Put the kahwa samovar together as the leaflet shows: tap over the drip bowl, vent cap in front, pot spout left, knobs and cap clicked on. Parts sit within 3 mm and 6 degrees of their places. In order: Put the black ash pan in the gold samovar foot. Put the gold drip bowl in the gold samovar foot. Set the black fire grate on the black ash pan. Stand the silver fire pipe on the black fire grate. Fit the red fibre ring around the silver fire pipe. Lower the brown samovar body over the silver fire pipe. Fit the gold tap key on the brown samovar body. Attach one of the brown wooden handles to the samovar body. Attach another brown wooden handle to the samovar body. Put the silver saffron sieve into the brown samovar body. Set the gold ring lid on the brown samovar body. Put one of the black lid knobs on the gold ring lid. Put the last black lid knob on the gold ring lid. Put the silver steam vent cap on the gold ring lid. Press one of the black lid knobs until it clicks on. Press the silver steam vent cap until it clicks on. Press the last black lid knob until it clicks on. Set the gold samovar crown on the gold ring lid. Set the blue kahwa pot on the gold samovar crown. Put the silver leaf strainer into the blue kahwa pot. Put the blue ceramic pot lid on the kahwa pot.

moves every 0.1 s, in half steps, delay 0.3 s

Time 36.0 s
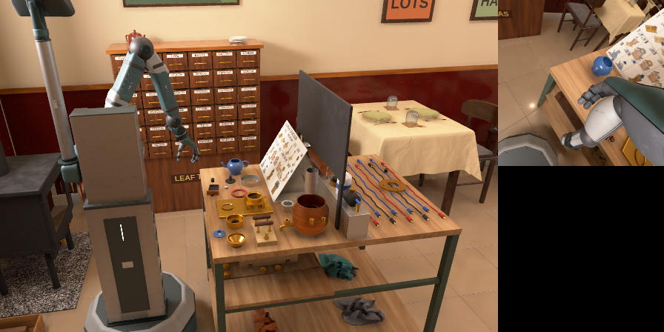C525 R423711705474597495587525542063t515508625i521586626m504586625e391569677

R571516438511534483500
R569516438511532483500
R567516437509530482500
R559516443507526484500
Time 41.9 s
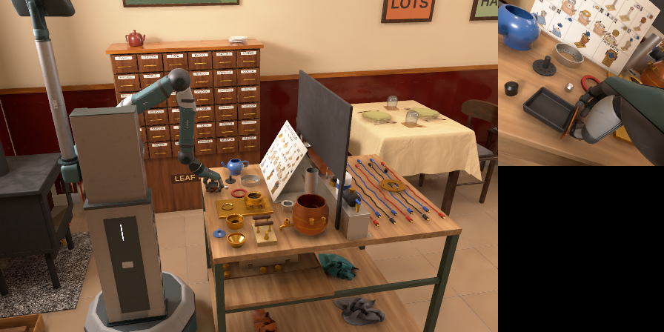C525 R455739682501598518600500497028t514526623i521573625m504565623e426599669

R500478500t502516496i499486497m500496499
Rt503519495i499484496m500497499
Rt503521494i499483495m500497499
Rt504523493i500481495m500497499
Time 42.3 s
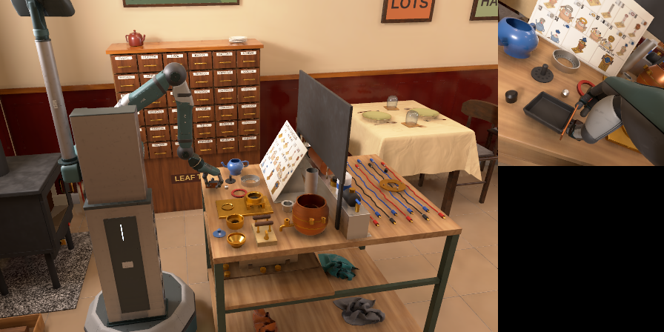C525 R455732682501598518600500497029t515524624i521572626m504564624e422593668

Rt504524493i500480495
R500502502t504525492i499479494m500497499
R500506502i499478494
R500508502
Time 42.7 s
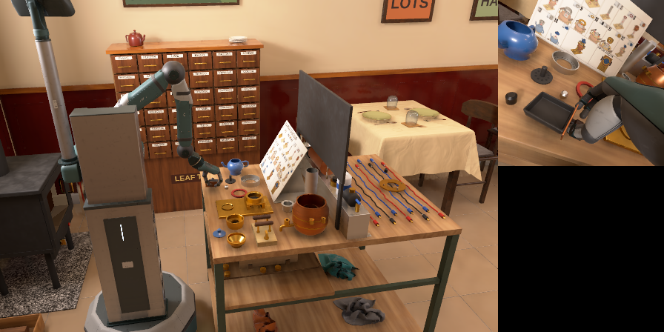C525 R455731682501598518600500497026t515525624i521572626m504560623e421592668

R500510500t503517495i500485496m501494498
R500512500t500508498i500494499m500496500
R500512500t500508498i499493498m500496500
R500508500t498491505i500504503m500502504
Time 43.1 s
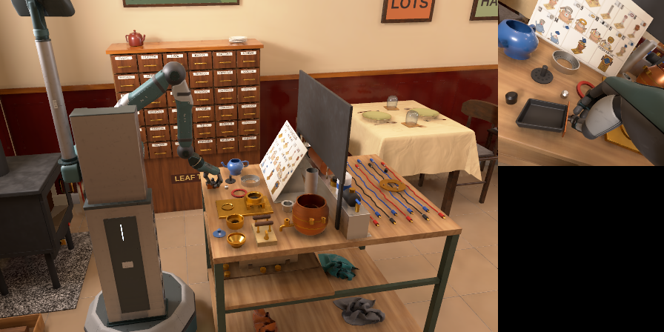C525 R455732682501598518600500497000t518544619i521554621m504558622e422593668

Rt498493505i500503503m500501503
Rt499495504i500501502m500499502
Rt499502501i500497500m500496500
Rt500504500i500495500m500495500
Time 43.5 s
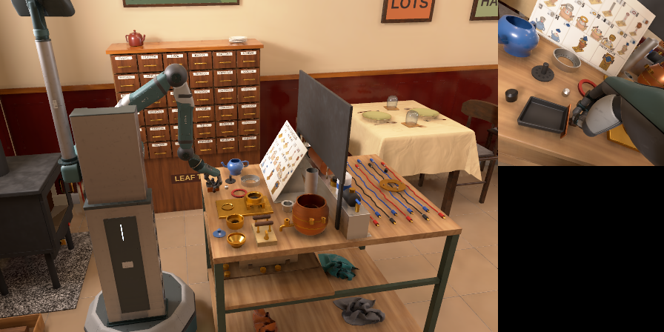C525 R455734682500598518600500497000t517544621i521555623m504554623e423595669

R500492500t500504500i500495500
R500480500t500499500i500498500m500503500
R498472502500498500500t500484500i500516500m500516500
R498470504498496500500t500472500i501530500m500528500
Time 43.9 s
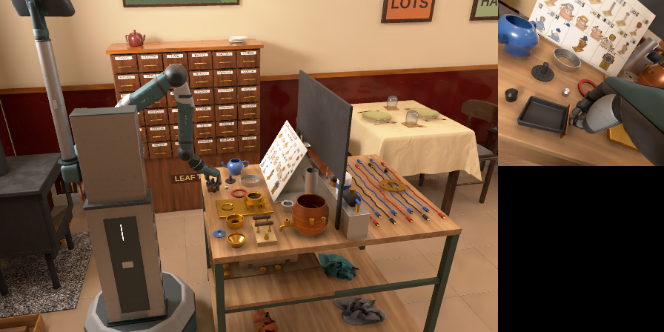C525 R455734682501598518600500497000t515541624i521555625m504552625e423595669

R497474510496492500500t500470500i500527500m500530500
R497482514494488500500i500519499
R495490518492484500500
R495496520490480499500
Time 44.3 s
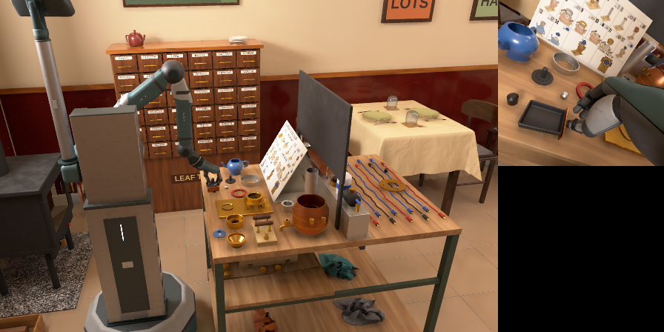C525 R455729682500598517600500499036t515522625i521574626m504572625e419589668

R495498522488480499500i500501500
R497498520490480499500t500499500
R497498518492482500500
R495500518492484498500
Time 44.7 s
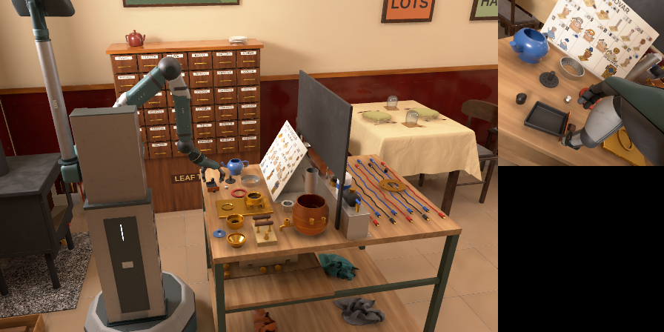C525 R454727685499599512600500509063t515508625i521586625m504586625e417588670

R495502516494486498500
R497506514496490500500
R497510512496492500500
R498512508
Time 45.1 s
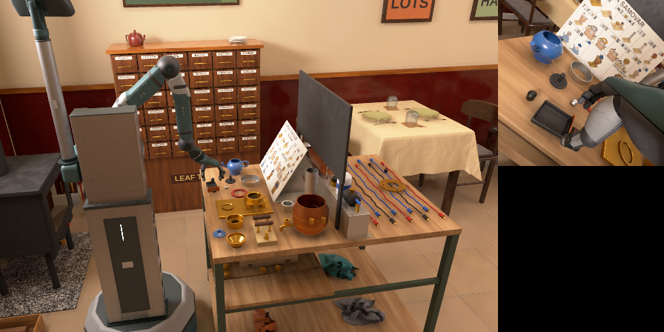C525 R454727688499600505597500522065t515507625i521586625m504586625e416587672

R498510504
R500504502500500500500
hold
R500500500
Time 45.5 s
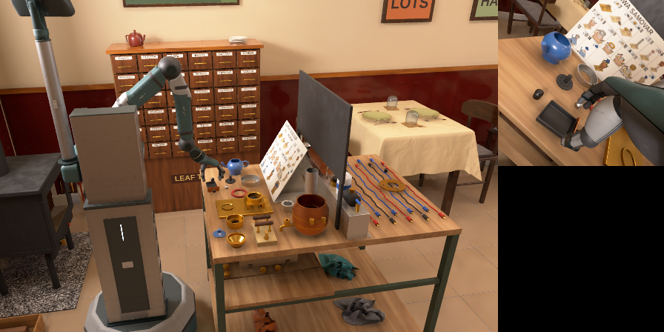C525 R453728691499600502596500528065t515507625i521586625m504586625e417588674

hold
R500504500
R500508500
R500510500
R500510500500498500500
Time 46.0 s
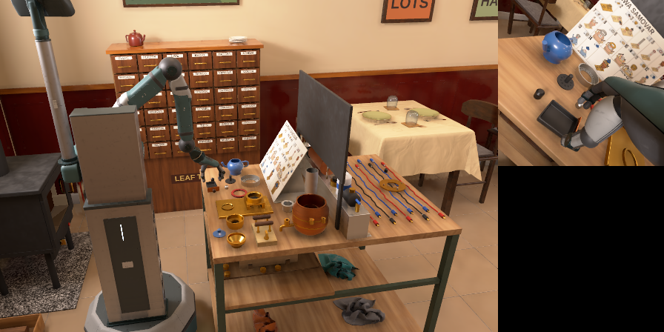C525 R453729691499600502596500528065t515507625i521586625m504586625e417589675

R500512500
R500512500
R500512500500500500500
R500510500
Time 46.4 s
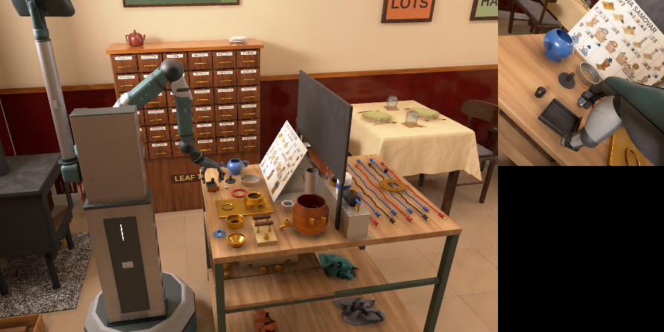C525 R453731691499600502596500529065t515507625i521586625m504586625e418591675

R500512500
R500512500
R500512500
R500512500
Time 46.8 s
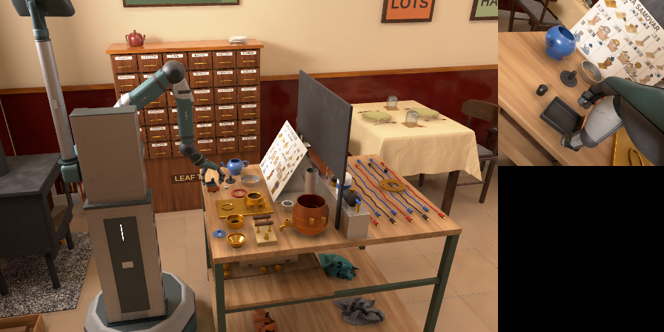C525 R453734691499600502596500529065t515507625i521586625m504586625e420593676

R500512500
R500512500
R500510500
R500510500
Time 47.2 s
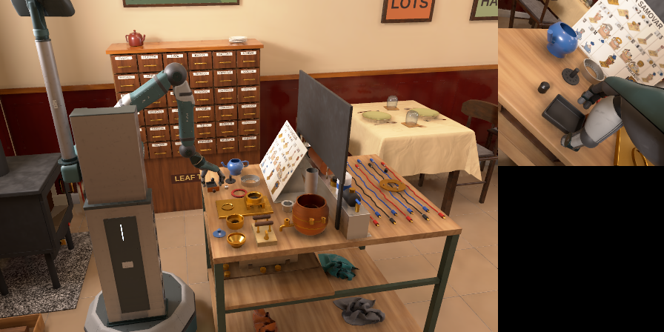C525 R453736691499600502596500529065t515507625i521586625m504586625e422595676

R498512500
R498512500
R500508500
hold
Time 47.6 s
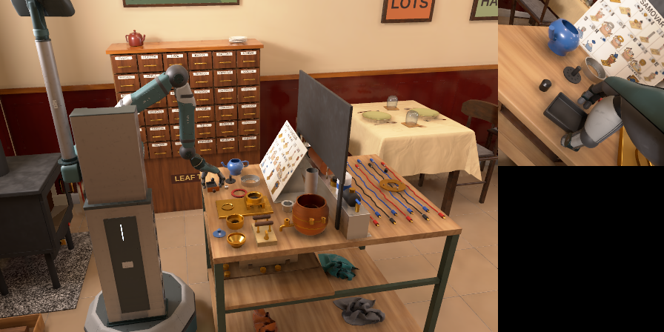C525 R453739691499600502596500529065t515507625i521586625m504586625e423598677

hold
Rt500502500i500497500m500498500
Rt500506500i500493500m500493500
Rt500508500i500495500m500497500
Rt500504500i500495500m500495500
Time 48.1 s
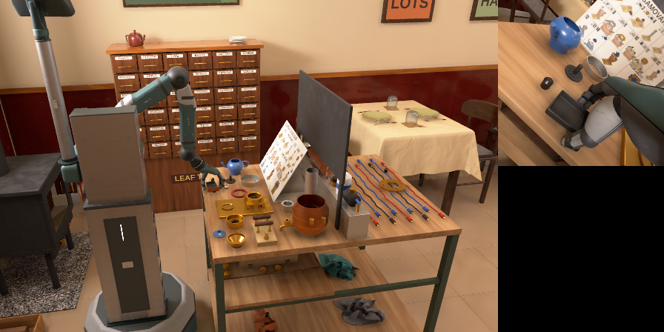C525 R453740691499600502596500529064t515507625i521586625m504586625e424599677

Rt500504500i500495500m500495500
Rt500503500
Rt500504500i500497500m500497500
Rt500506499i500496499
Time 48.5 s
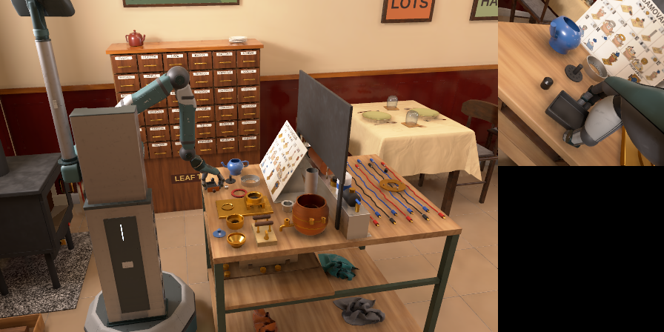C525 R453740691499600502596500529052t515513625i521580625m504580625e424599677

Rt501516498i500490499m500495499
Rt502524495i499484497m500492498
Rt502522495
Rt502523495i499484497m500492498
hold
R500494500
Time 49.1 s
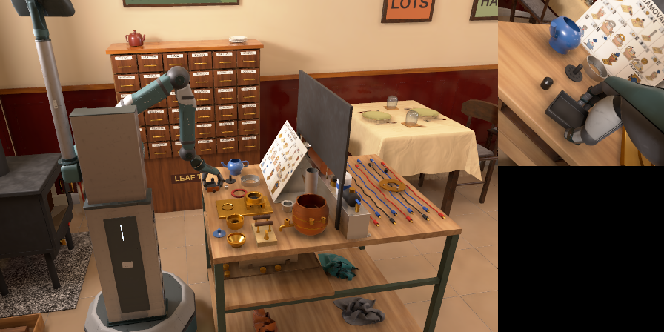C525 R453740691499600502596500529043t515518624i521575625m504576625e424599677

R500484500
R500474500
R500466500
R498466500
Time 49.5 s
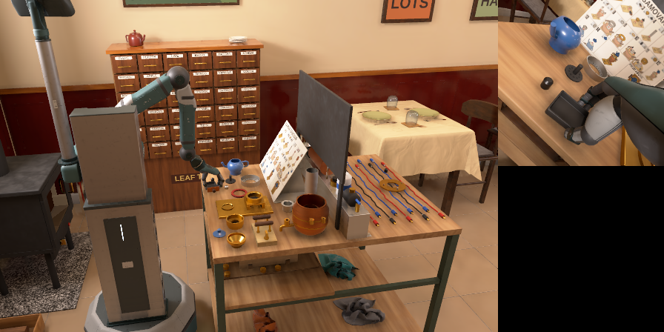C525 R453740691499600502596500529043t515518624i521575625m504576625e424599677

R500470500
R500480500
hold
hold
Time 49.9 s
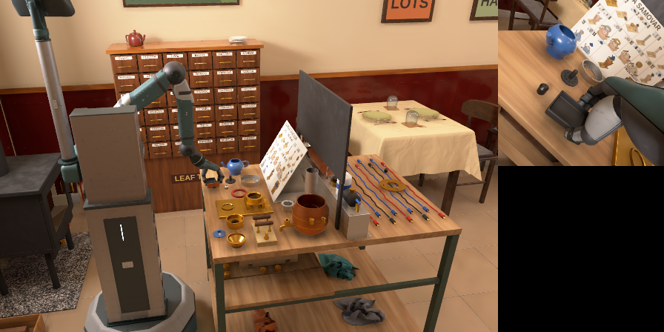C525 R453734691499600502596500529043t515518624i521575625m504576625e420593676

hold
R503488516500494500500
R506476534500490500500
R511462555500486500500
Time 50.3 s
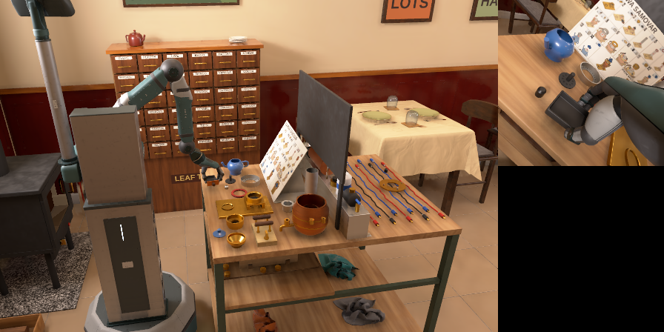C525 R453731691499600502596500529043t515518624i521575625m504576625e419591675

R514454567500486500500
R516448573500486500500
R514450573500486500500
R511456565500488500500
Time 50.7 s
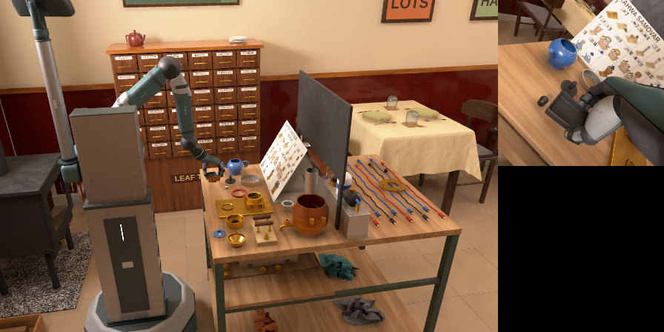C525 R455726699499600501593500536043t515518624i521575625m504576625e413586678

R509464555500490500500
R508472540500494500500
R504480530500496500500
hold
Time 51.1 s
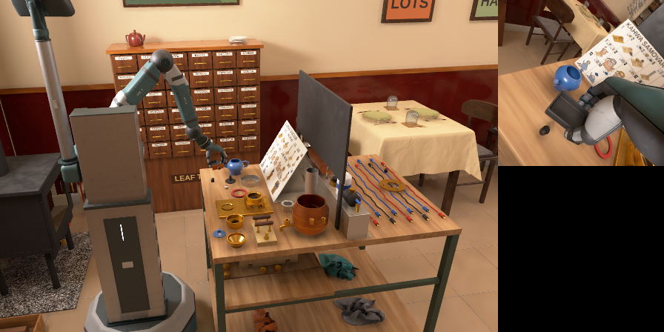C525 R457717711499600501590501544043t515518624i521575625m504576625e407582681

R500496506
R498500502500500500500t501523494
hold
hold
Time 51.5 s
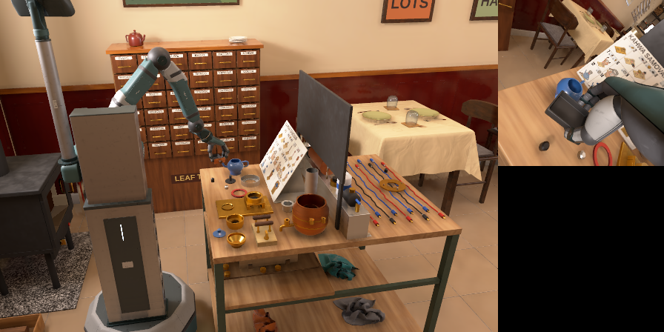C525 R459713717499600501588501547043t515518624i521575625m504576625e404580682

hold
B497500500
B488500501
B474500503
B460500504
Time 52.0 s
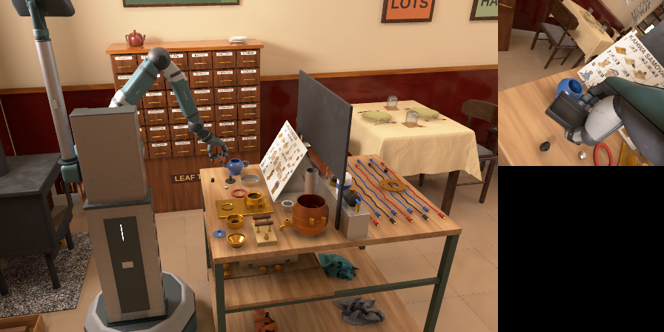C525 R459713717499600501588501547043t515518624i521575625m504576625e404580682

B449500506
B442500507
B437499508
B434499507
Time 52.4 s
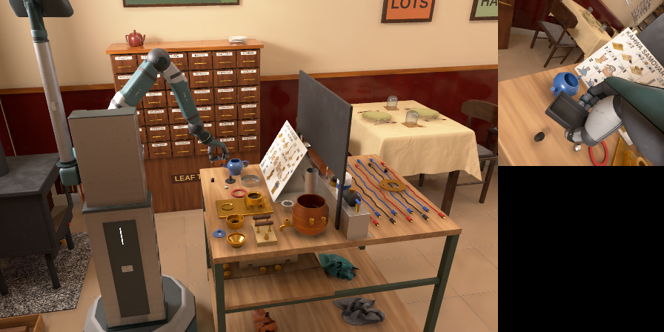C525 R460713709499600501588501548043t515518624i521575625m504576625e406580673

B434500506
B439500504
B447500506
B457500506
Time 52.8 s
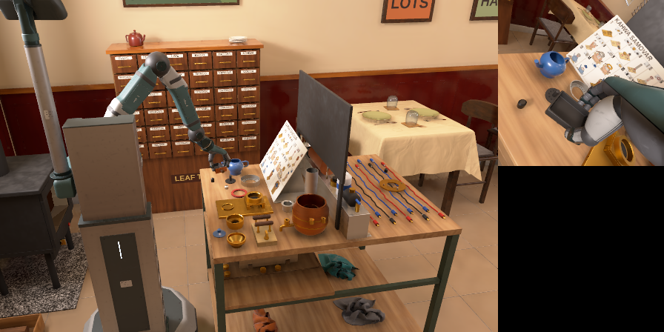C525 R464713683499600501587501550043t515518624i521575625m504576625e411580642

B469500503
B483500502
B495500498
R500500504 B501500487
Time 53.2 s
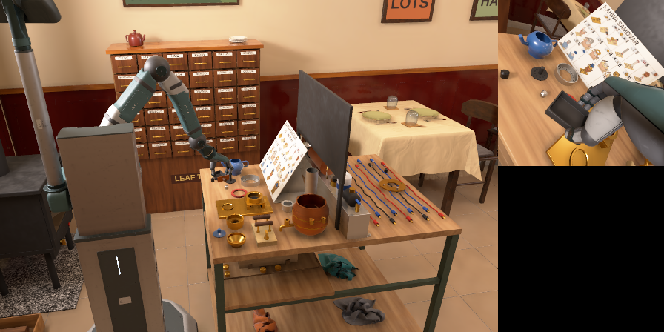C525 R467713663499600502586500551043t515518624i521575625m504576625e414580625

B501500472
R502498496 B500500457
B500500444
B500500434
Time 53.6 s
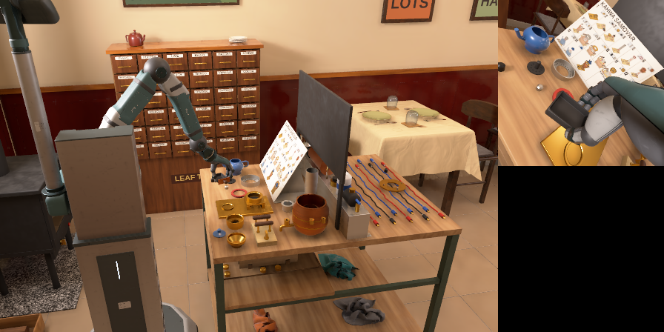C525 R469713660499600501587500549043t515518624i521575625m504576625e416580622

R500500500 B500500428
B500500424
B500500422
B500500424
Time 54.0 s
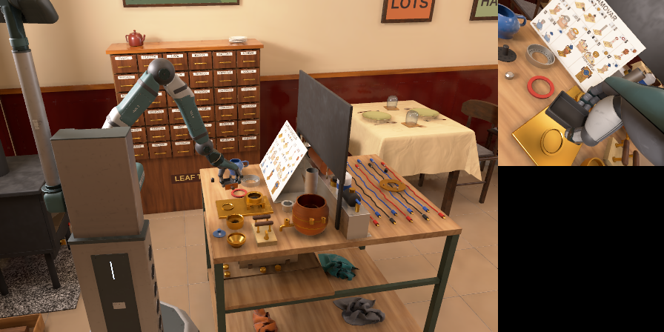C525 R481713642499600501594501534043t515518624i521575625m504576625e423580613

B500500429
B500500437
R500500500 B500500447
B500500459
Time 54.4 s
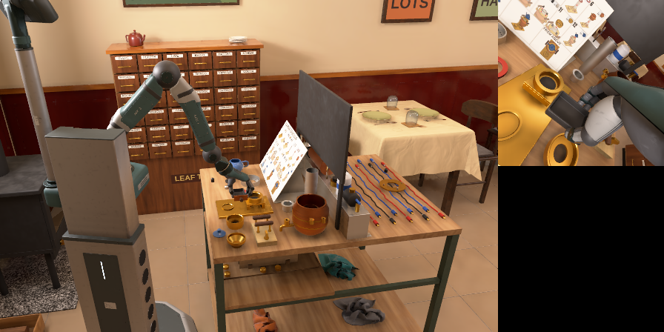C525 R491713619499600502599501515043t515518624i521575625m504576625e428580603

B500500473
R500498502 B500500488
hold
hold
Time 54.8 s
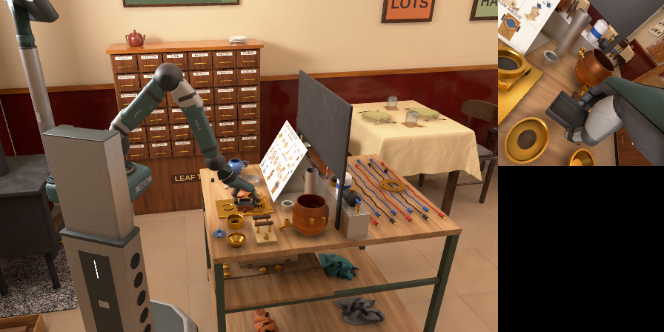C525 R496713599499600502600501499043t515518624i521575625m504576625e431580594

R500500500
hold
hold
hold
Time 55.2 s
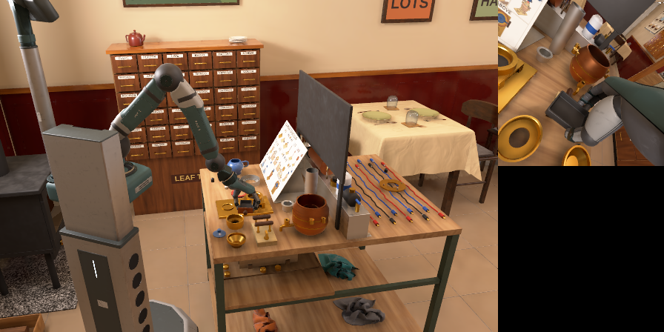C525 R497713597500600502600501497043t515518624i521575625m504576625e432580593

R509500519500496500500
R522502541500492500500
R533510564500486500500
R538522576500484500500
R540536580500484500500
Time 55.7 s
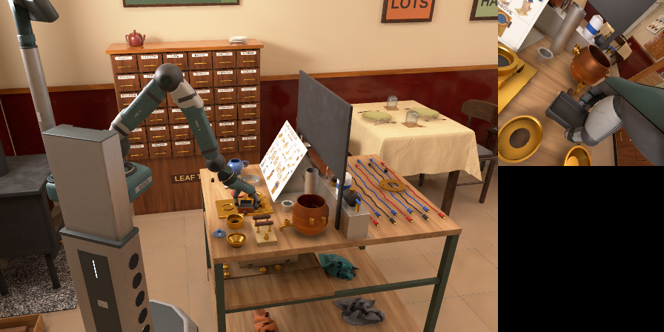C525 R497713598500600502600501498043t515518624i521575625m504576625e432580593

R538546576502486500500
R531550562502490498500
R524548545500492498500
R513540529
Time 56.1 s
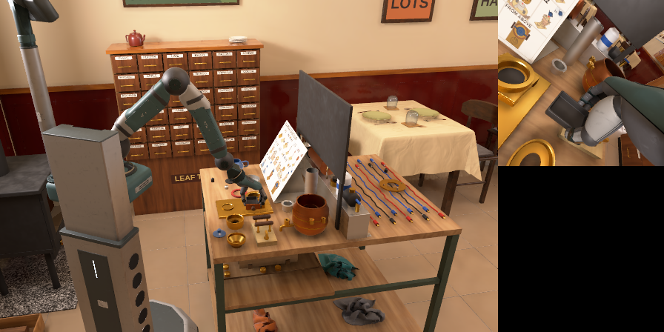C525 R505717612499600502600501509043t515518624i521575625m504576625e437586600

R505532514500498500500
R502518506
hold
hold
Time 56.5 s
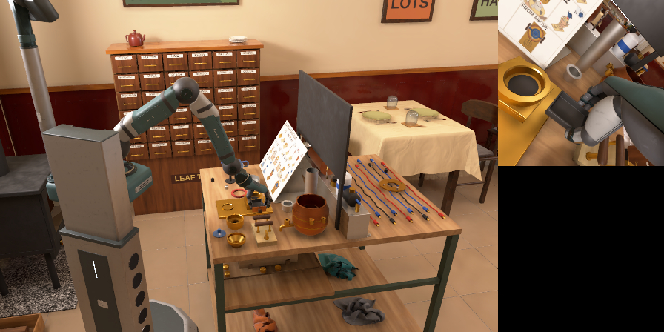C525 R510728622499600502599501515043t515518624i521575625m504576625e445597606

hold
R498516500500498500500
R498532502
R500536504500498498500
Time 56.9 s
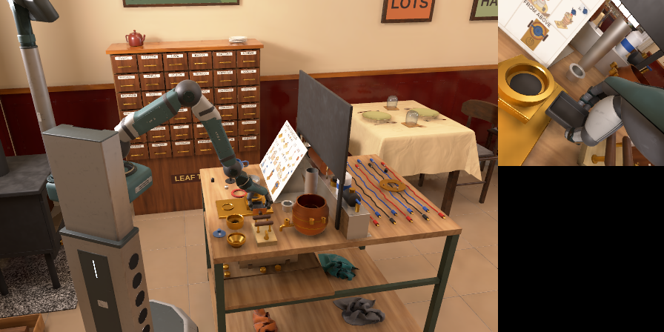C525 R510729622499600502599501515043t515518624i521575625m504576625e445597606

R500528504500498498500
R500514502
hold
R500500500
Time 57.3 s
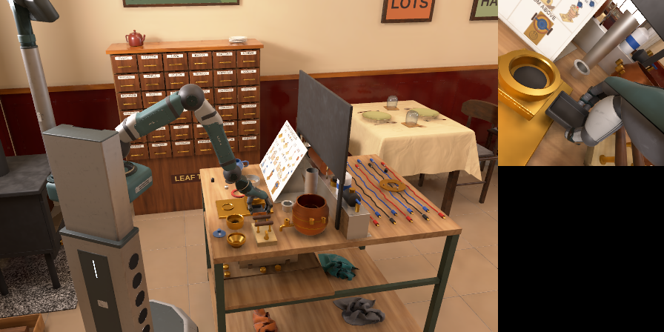C525 R510735623500600502599500516043t515518624i521575625m504576625e448601607

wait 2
R500498504500500502500
R502500508
R501500512
R499500512500498500500
